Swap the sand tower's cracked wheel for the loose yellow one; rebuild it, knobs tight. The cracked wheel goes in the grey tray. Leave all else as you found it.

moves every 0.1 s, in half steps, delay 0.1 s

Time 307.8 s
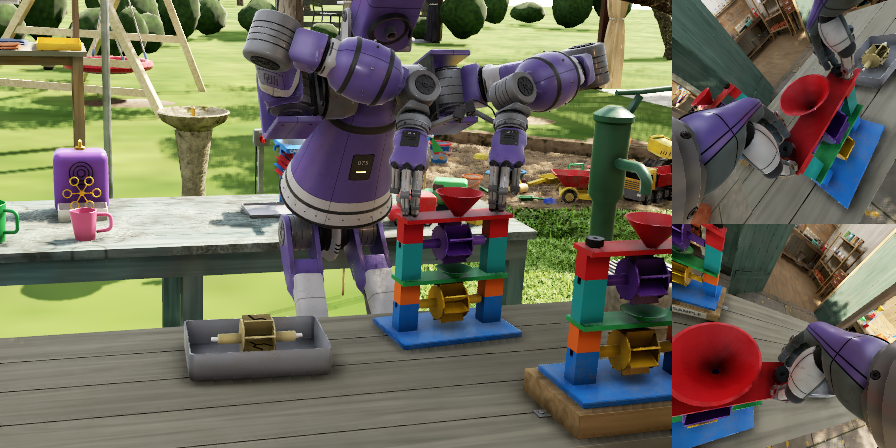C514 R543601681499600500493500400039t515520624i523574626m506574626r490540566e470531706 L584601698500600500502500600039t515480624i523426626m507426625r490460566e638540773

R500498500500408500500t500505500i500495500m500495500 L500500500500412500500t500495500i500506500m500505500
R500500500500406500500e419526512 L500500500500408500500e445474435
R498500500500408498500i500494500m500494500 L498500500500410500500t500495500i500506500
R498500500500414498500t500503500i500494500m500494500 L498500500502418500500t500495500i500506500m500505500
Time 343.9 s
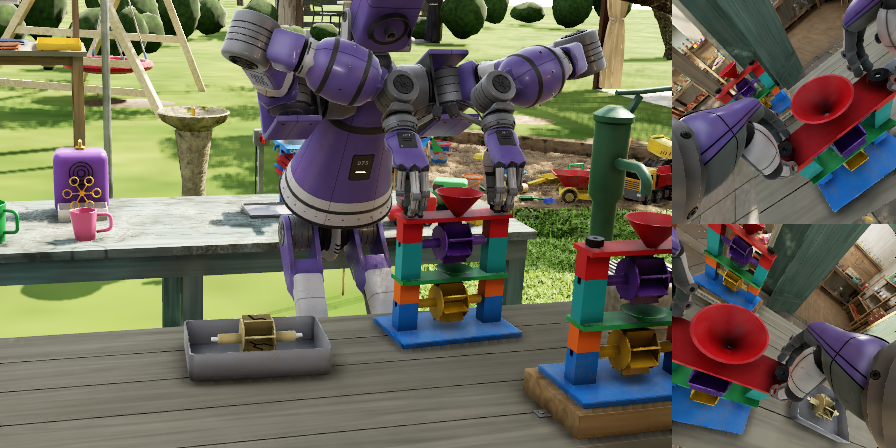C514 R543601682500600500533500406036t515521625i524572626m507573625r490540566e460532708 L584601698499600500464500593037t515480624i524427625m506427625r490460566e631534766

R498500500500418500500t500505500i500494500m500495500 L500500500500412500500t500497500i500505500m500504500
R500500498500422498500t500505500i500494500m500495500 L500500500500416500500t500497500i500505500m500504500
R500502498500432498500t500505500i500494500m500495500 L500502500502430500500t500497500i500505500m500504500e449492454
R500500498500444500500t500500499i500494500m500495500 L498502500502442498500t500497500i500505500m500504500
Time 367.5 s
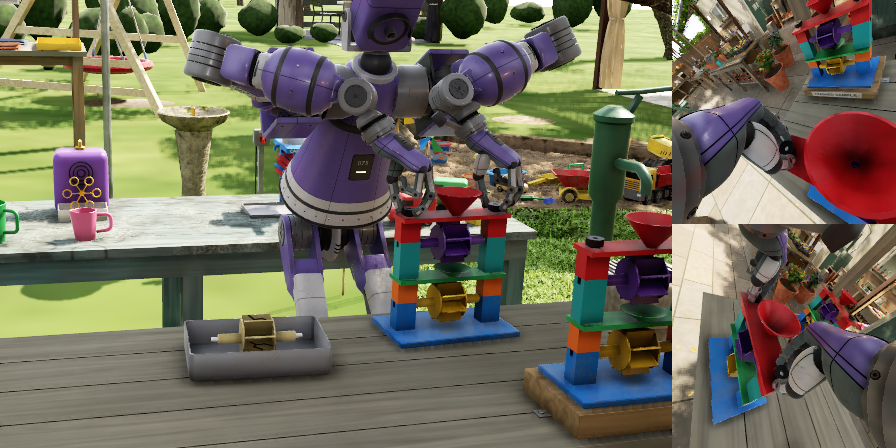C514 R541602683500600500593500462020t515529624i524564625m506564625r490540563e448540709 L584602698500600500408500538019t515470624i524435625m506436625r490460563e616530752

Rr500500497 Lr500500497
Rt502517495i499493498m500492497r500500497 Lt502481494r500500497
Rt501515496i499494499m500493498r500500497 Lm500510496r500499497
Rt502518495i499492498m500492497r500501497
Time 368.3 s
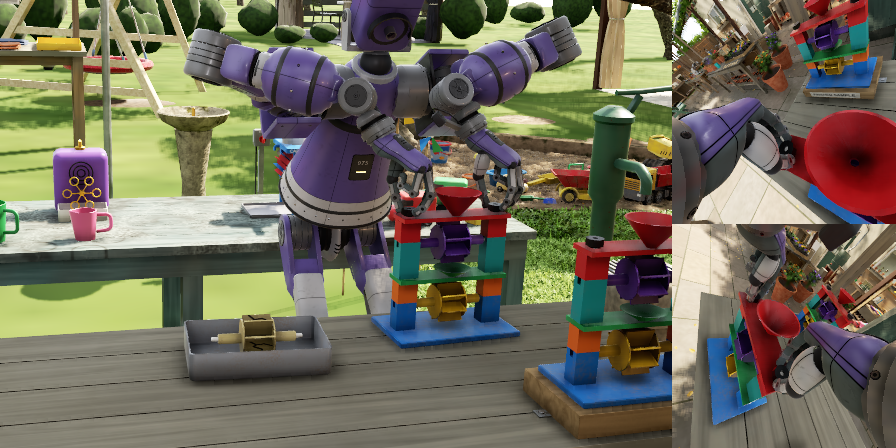C514 R541602683500600500591500458019t515530624i523564625m506563625r490542557e448539710 L584602698500600500409500542019t515470624i524435625m506437625r490458557e617530753

R500500500500524500500t502516495i499493498r499501499 L500500500500526500500
R500500500500530500500t503519494i499492498m500491497 L498500500500532500500e517494519
R500502500500536500500t503521493i499490497m500490496 L498500500500536500500
R500502500500542500500 L498500500500540500500
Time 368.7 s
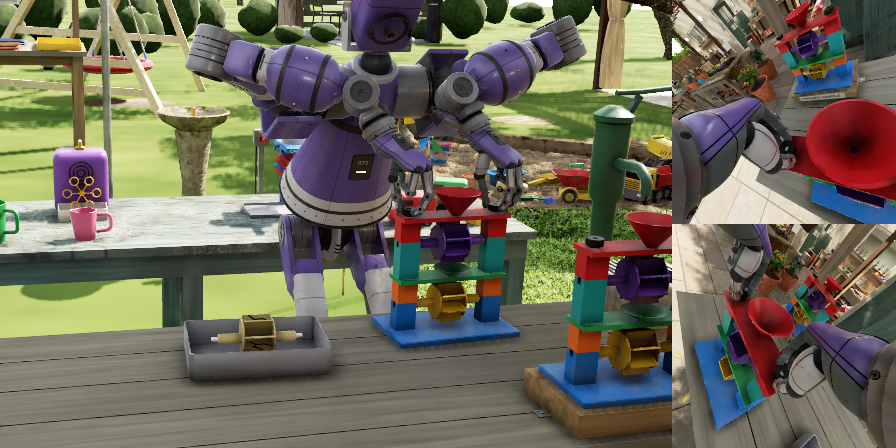C514 R541602683500600500580500440019t514530624i524564625m506564625r489543556e449537710 L584602698500600500420500560019t516470624i523435626m506437625r490458556e621530757

R500502500500546500500e523482497 L498500498500546500500
R500500500500550500500i498491497 L498500498500550502500
R500500500500552500500 L498500500500552502500
R502502500500554500500 L498500500500554500500t498480493m500509497r500499499e537512538
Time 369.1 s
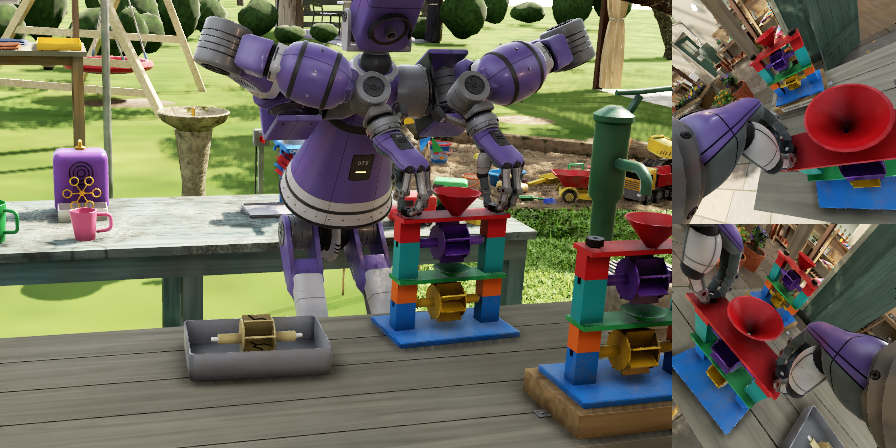C514 R541602683500600500555500417019t514530624i524564625m506564625r489543556e454534709 L584602698500600500444500583019t518470624i523435626m506438625r490458556e628532763

R502502500500556500500 L498500500500558500500
R502500500500554500500e550480494 L498500500500554500500
R502500500500540500500 L498500500500540502500t496481493i499513496m501508497
R500500500500526502500t506521493 L498500500500528502500
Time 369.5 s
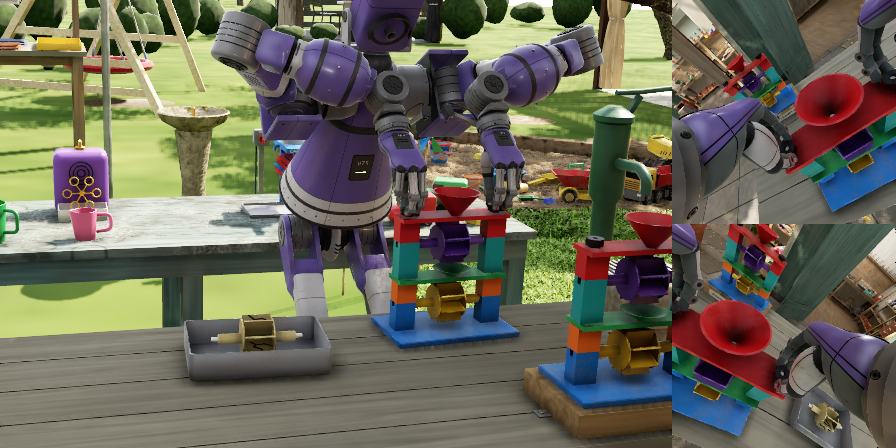C514 R541602683500600500523500403019t512530624i524563625m506564625r489543556e463530708 L584602698500600500477500597018t519470624i524435626m505438625r490457555e634535770

R500502500500520500500 L498500500500520500500e510502514
R500502500502518500500 L498500500500518500500t494481493
R502500500502518500500 L498500502500520500500
R502500500500518500500t507521493 L498500502502520502500
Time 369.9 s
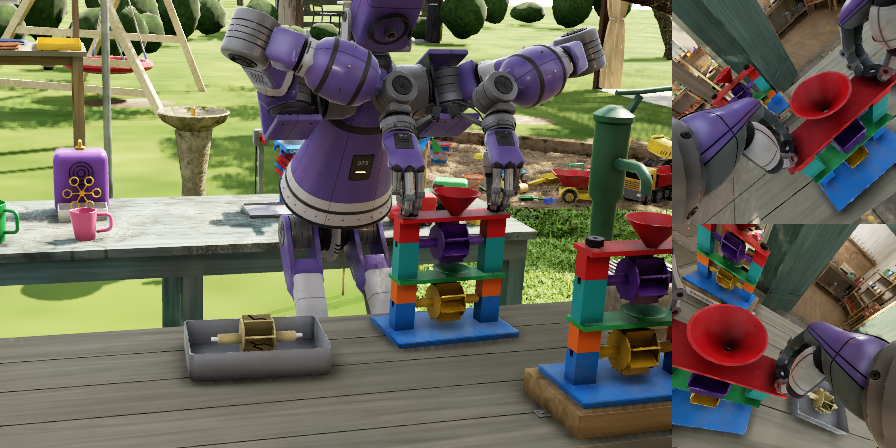C514 R541602683500600500510500400019t513530624i524563625m506564625r489543556e467530707 L584602698501600499490501600018t518469624i525435626m506438625r490457555e636536773

R502502500500518500500 L498500500502518502500
R502502500500518500500 L498500500500516502500
R502500500500516500500 L498500500500518500500t494481493
R502500500500516500500 L498500500502518500500
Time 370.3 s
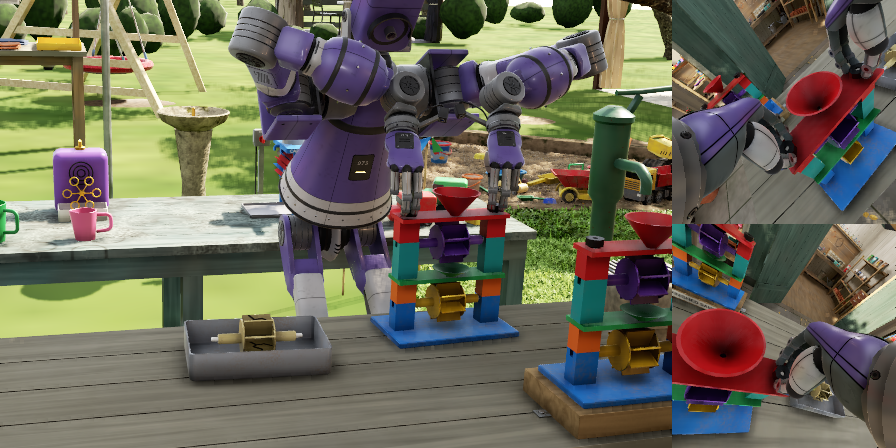C514 R541602683500600499497499400019t513530624i524563625m506564625r489543556e470529707 L584602698500600499503501600018t518470624i525435626m506437625r490457555e638537775

R502502500502516500500t508521493 L498500500502518500500
R502502500502520500500 L500500502500518502500e504498511
R502500500500528500500 L498500502500528502500
R502500502500534500500e536490502 L498500502502534500500t493481493
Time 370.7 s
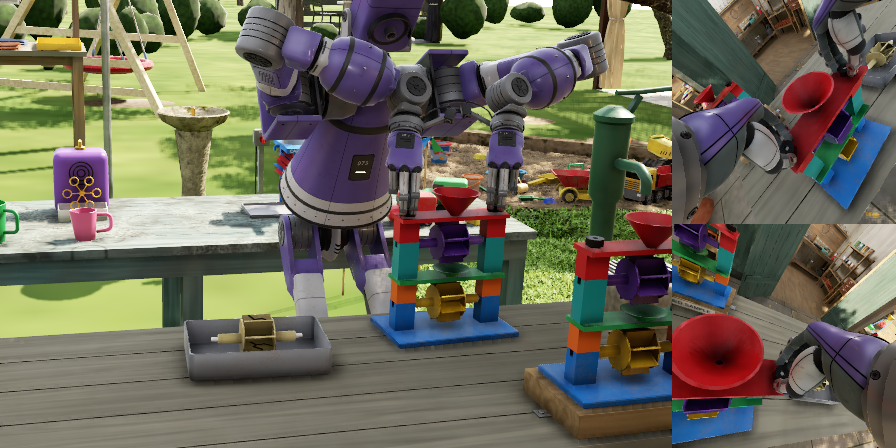C514 R541602683500600500482500402019t514530624i524564625m506564625r489543556e474529706 L584602698500600499517501599018t518470624i525436626m506437625r490457555e639537777

R502502500500528500500 L498500500502530500500
R502502500500518500500 L498500500502518502500
R502500500502512500500 L498498502500514502500
R500500500500498500500 L500500500500498500500t492481493
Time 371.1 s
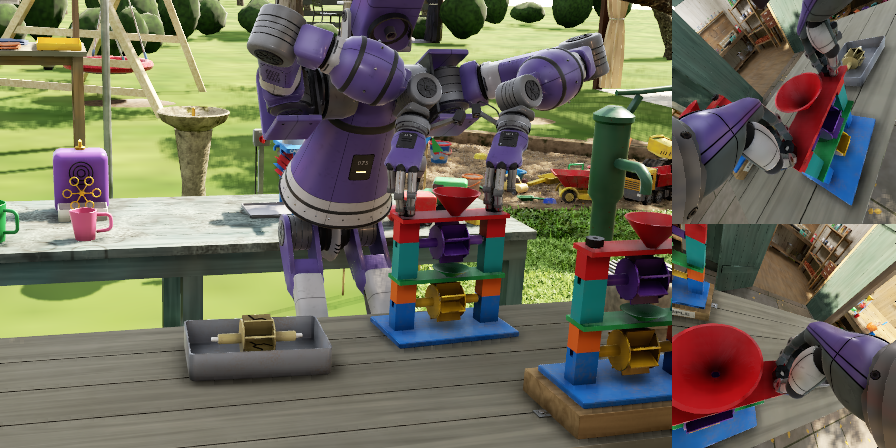C514 R541602683500600500468500405019t514530624i524564625m506564625r489543556e478528707 L584602698500600499532501595018t518470624i525436626m506438625r490457555e640539778

hold
hold
hold
hold
Rt505515496i498493498m500493497 Lt494487496i498509498m500506498
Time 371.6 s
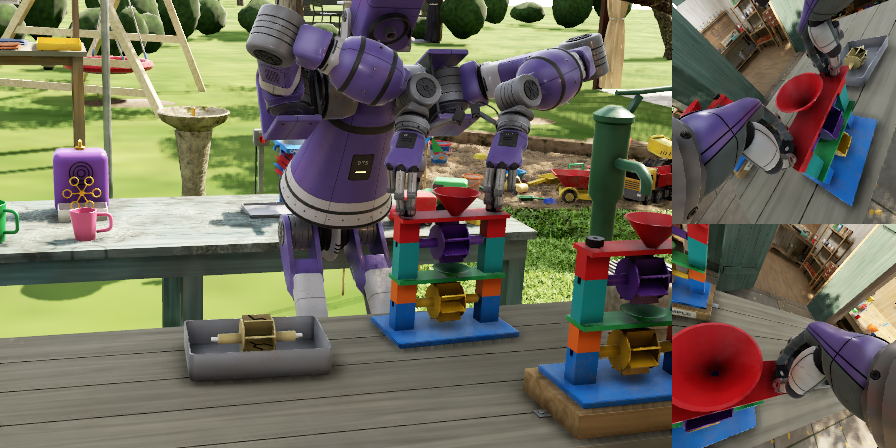C514 R541602683500600499471499404019t515530624i524564625m506564625r489543556e477528707 L584602698500600499529501596018t517470624i525436625m506437625r490457555e640539777

R500500500502498500500t501504499i499498499m500498499 L500500500502500500500t498496499i499503499m500502499
Rt500499500i500501500m500501500 Lt500501500i500499500m500499500
Rt500499500i500501500m500501500 Lt500501500i500499500m500498500
Rt500498500i500502500m500502500 L500500500500500500500t499501500i500498500m500498500
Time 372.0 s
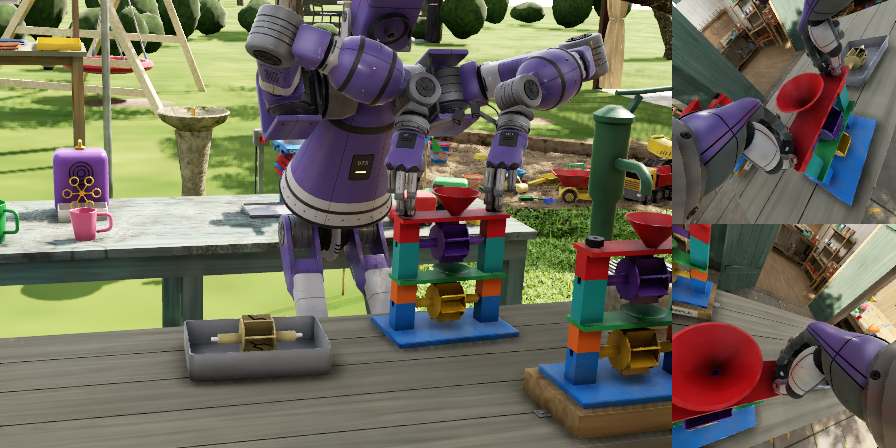C514 R541602683500600500471500404023t514528624i524566625m506566625r489543556e477528707 L584602698500600500529500596022t517472624i525434626m505436625r490457555e639538777

Rt501498500i500502500m500502500 Lt499502500i500498500m500497500
Rt501494500i500506500m500507500r500499502 Lt499506500i500494500m500492500r500501502
Rt500491500i500509500m500510500r500499505 Lt499510500i500491500m501487500r500501505
Ri500507500m500507500r501497506 Lt499508500i499493500m501491500r500501506
Rt500496500r501498506 Lr500501505
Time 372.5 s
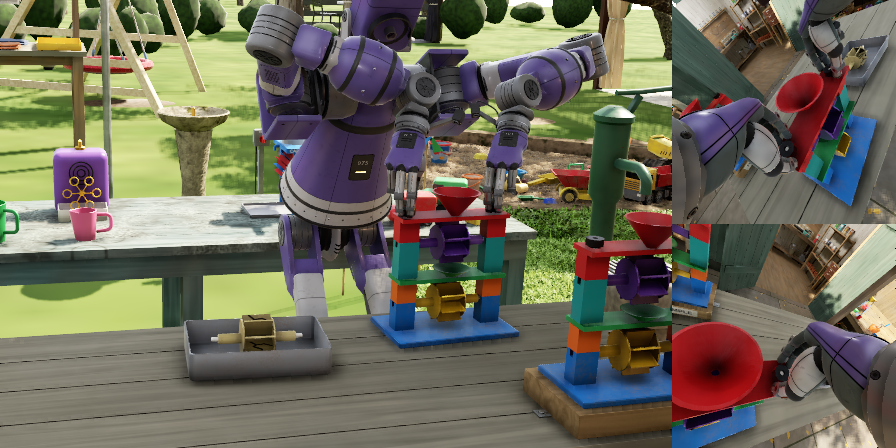C514 R541602683500600500471500404038t515521624i524574625m506574625r489542559e477528707 L584602698500600500528500596038t516479624i525426626m506425626r490458559e639538777

R500500498m500501500r500499505 Lt499502500r500501505
Lr500501504
Lr500501503
Rr500500501
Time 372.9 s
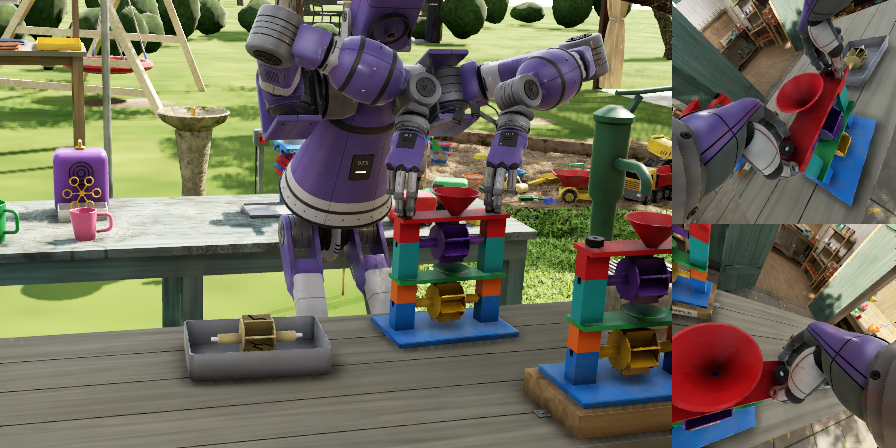C514 R541602683500600500471500404043t515518624i524575625m506576625r490540565e477528707 L584602698500600500528500596043t515482624i524424626m506424626r490460565e639538777

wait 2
R502498502500494500500t500502500m500499500 L498500500t500498500i500502500m500502500
R502498502500486500500t501509499i499497500m500496499r500500499 L496500499500502500500t500491499i500506499m500505499r500500499
R500498502500472500500t500502500i500499500m500499500r501500500 L496500501500504500500t500497500i500503500m500502500r500500501
R498500500500460498500t500508499i500496500m500496499r500501499 L498500500500506500500t500501500i500499500r500500501
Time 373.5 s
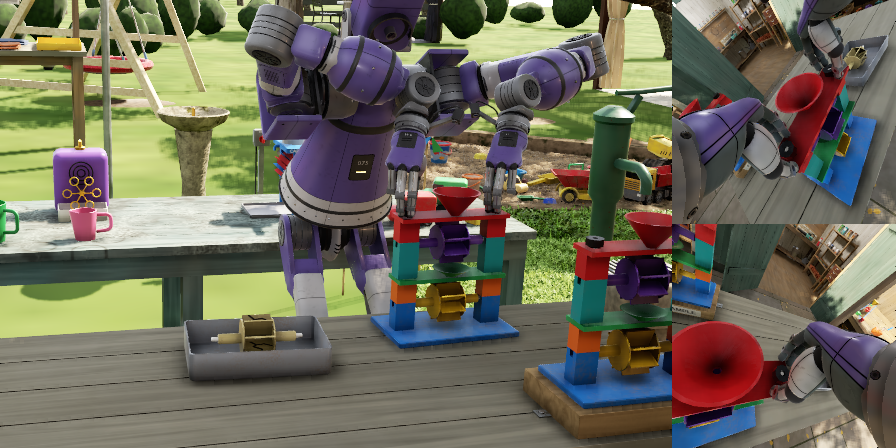C514 R541602683499600500478500403036t515523624i523574625m506574625r490540565e475528707 L583602698500600500529500596035t515478624i524428625m506427625r490460565e639538777

R498500500500448498500t500497500i500500501m500500501r500500501e448502506 L500500500500506500500i500498500
R500500500500438500500 L500500500500508500500
R500500500500430500500i500501500 L500500500500510500500
R500500500500426500500m500501500 L500500500500510500500
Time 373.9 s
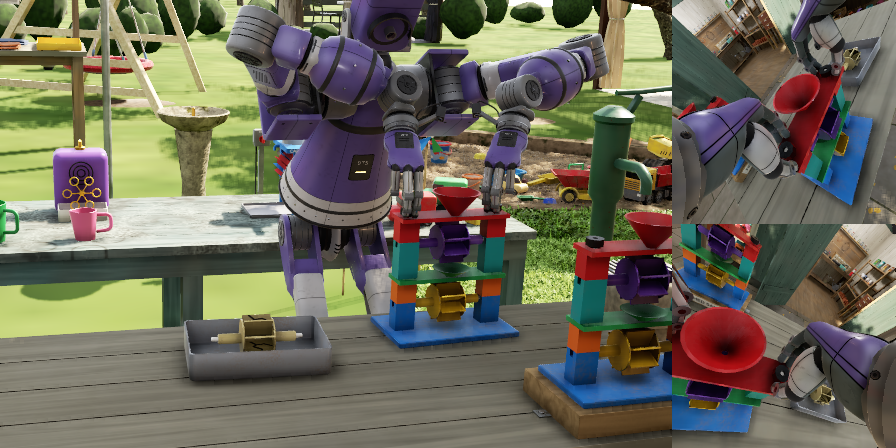C514 R541602683499600500517500402037t515521624i523574626m506573626r490540566e463530708 L583602698500600500534500594039t515480624i524426625m506426625r490460566e640539777

R498500500500424500500e433520512 L500500500500510500500
R500500500500420500500 L500502500500510500500
R500500500500426498500 L500502500500510500500
R500500498500434498500t500502501i500498500m500497500 L500500500500510500500t500497500i500503500m500503500
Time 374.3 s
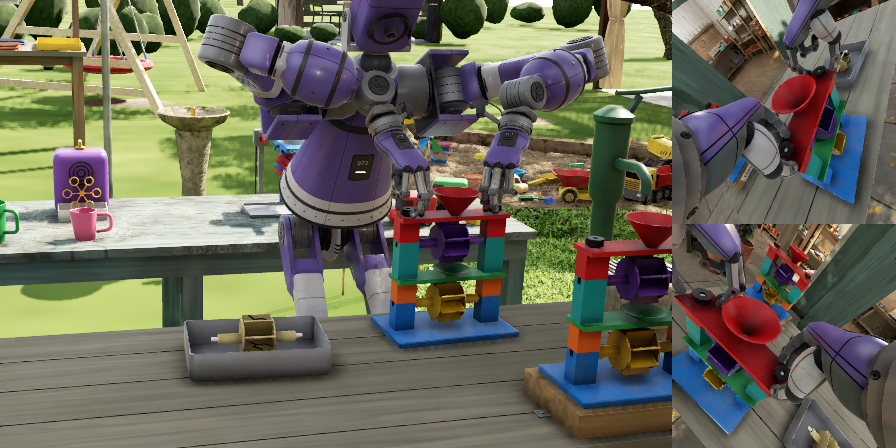C514 R541602683499600500566500425038t515520624i524573625m506574625r490540566e451535710 L583602698500600500541500591039t515480624i524426625m506426625r490460566e640540777

R498500498500442500500t500504501i500495500m500495500e477514505 L500498500500508500500t500495500i500505500m500505500
R500500498500450500500t500504500m500495500 L500500500500506500500i500505500m500505500
R500498500500466500500t500505500i500495500m500495500 L500500500500504500500t500496500i500505500m500505500
R500500500500480500500t500505500i500495500m500495500 Lt500497500i500505500m500505500
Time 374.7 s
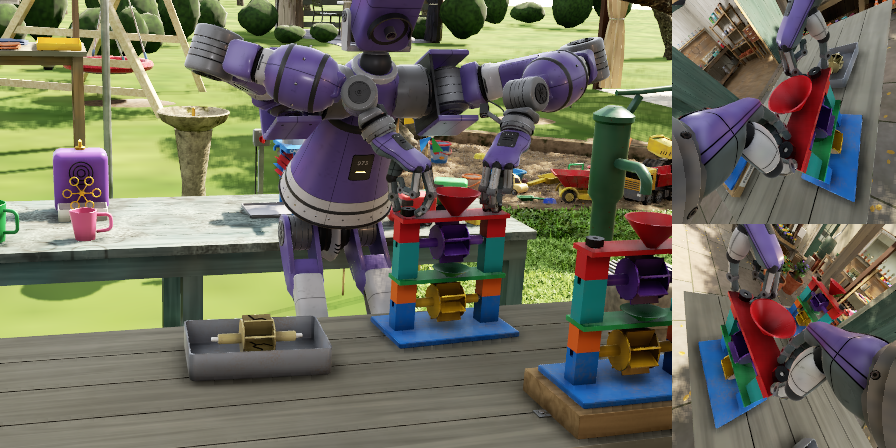C514 R541602683500600500590500456030t515524625i524569625m506569625r490540566e448538710 L583602698500600500546500589030t515476624i524431625m506431625r490460566e640541777

R500500500500490500500i500495500m500495500 L500500500500502500500t500497500i500505500m500505500
R500500500t499500500i500495500m500494500 Lt500496500i500505500m500505500
Ri500495500m500494500 Lt500496500i500505500m500501500
Rt500505499i500499500m500498499 Lt500501500i500501500m500502499
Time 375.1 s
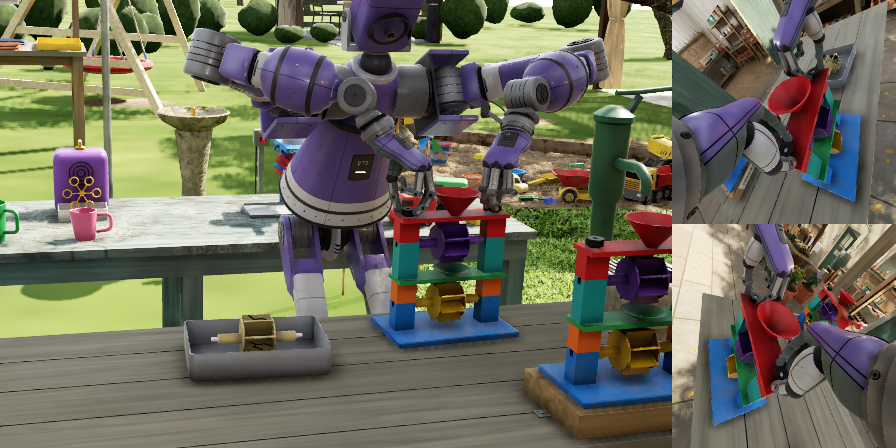C514 R541601683500600500592500462023t515525625i524563626m506563626r490540566e448539710 L583602698500600500547500588021t515473624i524437626m506436626r490460566e640541777

Rt501515496i499496498m500495497r500501498 Lt500493498i499504499m500505498r500500499
R498502502500502500500t502523494i499492497m499492496r500500497 Lt501485495i498507497m500509496r500500497
R500500500500506500500t502523493i498490497m499490496r500500497 Lt501485496
R502500500500514500500i498489497m499489496r500500497 Li499507498m499509497r500500497
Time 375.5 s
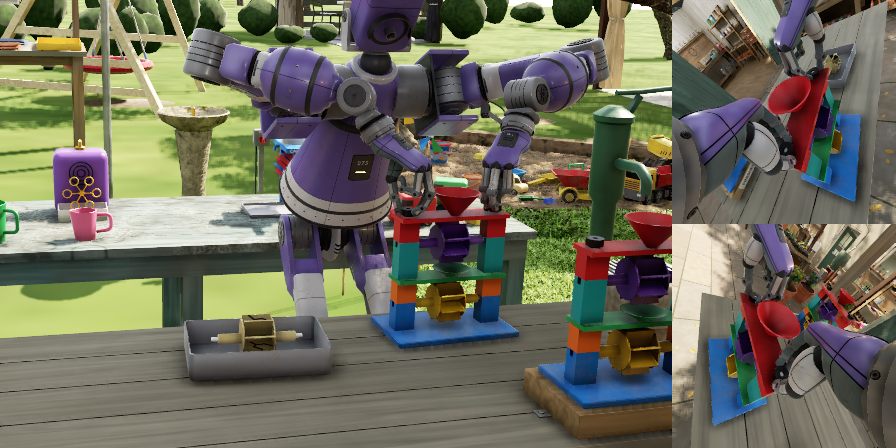C514 R541602683500600500592500460019t515529624i524563625m506563625r490540563e447539710 L583602698500600500547500588019t516471624i523438625m507437625r490460564e640541777

R502500500500520500500m500489495r500500497 Lr500500497
R500500500500524500500t504522493r500500497 Lr500500497
R500500500500530500500r500501497 Lr500500497
R500500500500534502500e509500495
